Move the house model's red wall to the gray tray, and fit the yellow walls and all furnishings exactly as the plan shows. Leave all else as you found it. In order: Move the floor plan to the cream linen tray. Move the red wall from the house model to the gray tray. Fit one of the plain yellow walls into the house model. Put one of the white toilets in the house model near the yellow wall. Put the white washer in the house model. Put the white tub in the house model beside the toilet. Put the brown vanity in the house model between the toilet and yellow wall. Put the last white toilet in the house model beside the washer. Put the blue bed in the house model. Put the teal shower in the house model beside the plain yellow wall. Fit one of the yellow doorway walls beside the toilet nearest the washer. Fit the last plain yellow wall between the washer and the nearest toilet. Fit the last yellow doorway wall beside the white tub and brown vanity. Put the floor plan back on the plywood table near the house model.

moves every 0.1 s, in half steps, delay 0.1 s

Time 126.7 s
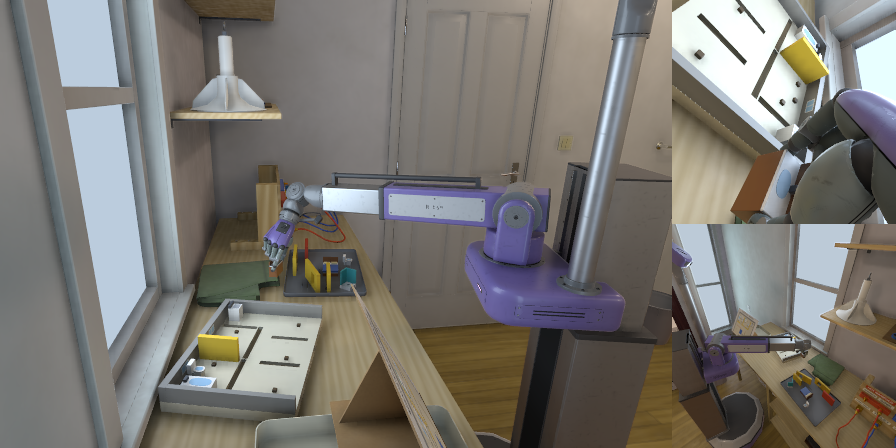C518 R456632547476597509469501405029t515512622i515578623m506534578r492530571l483531564e497580560

R475494421500538502500
R475494423500540502500
R478494425500540502500
R478496425500540502500
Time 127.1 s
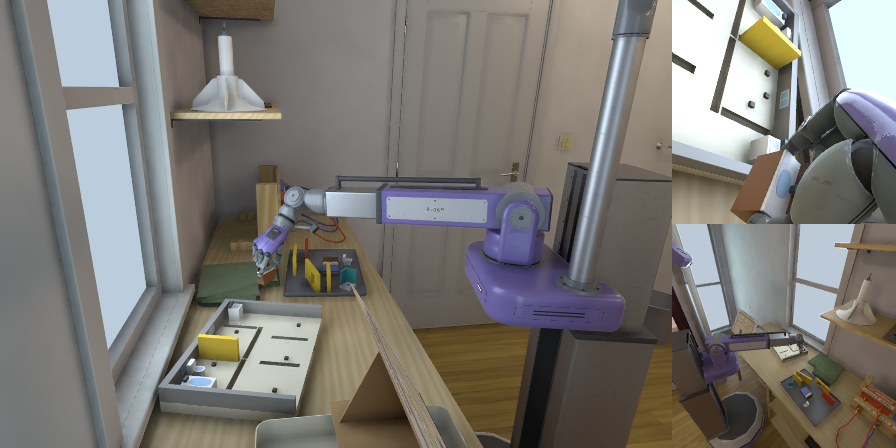C518 R450631529480597516441501419029t515512622i515578623m506534578r492530571l483531564e498579541

R477498423500540502500
R475498423500540502500
R475498423500538502500
R475498423500538502500
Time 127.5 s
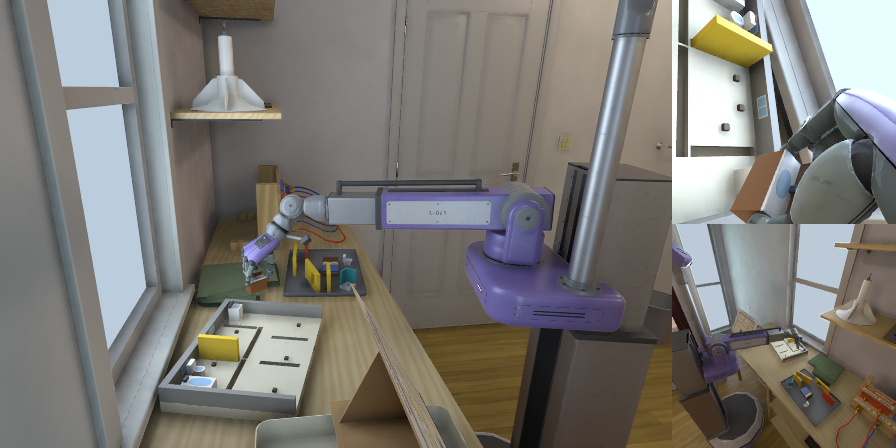C518 R446631515484596521423501436029t515512622i515578623m506534578r492530571l483531564e498579522

R477500423500540500500
R475500423500540500500
R475500421500540502500
R475502419500540502500
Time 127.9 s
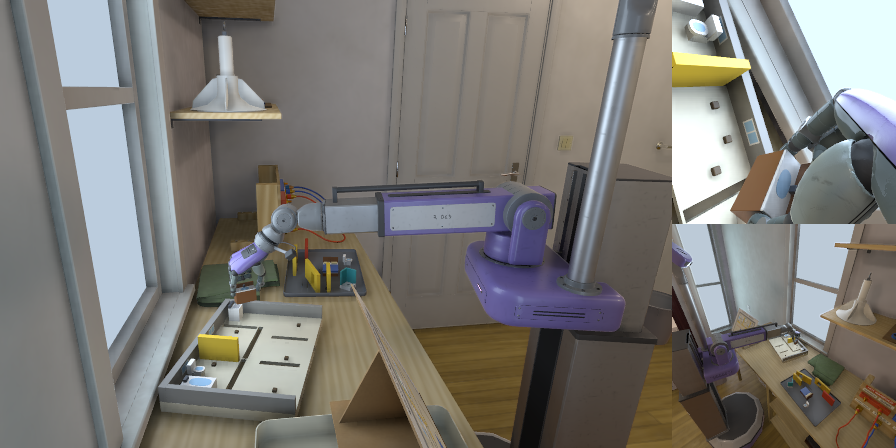C518 R441631499491596526408502460029t515512622i515578623m506534578r492530571l483531564e495580502

R474504417500540500500
R472506413500538500500
R471506411498538500500
R471506409498538502500
